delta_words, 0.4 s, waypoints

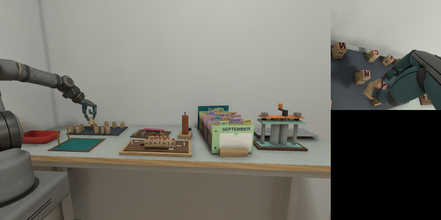R -404 210 932, 0 100 1, 77 0 64, 6, tips 13 25 105, 13 51 106, 6 36 55. Base. Camera 292, 0 18 98, 100 2 0

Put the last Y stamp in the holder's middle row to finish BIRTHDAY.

R right 84 up 3 near 67 ccw 11 close 6t501510497i501490497m500501499 B500500500
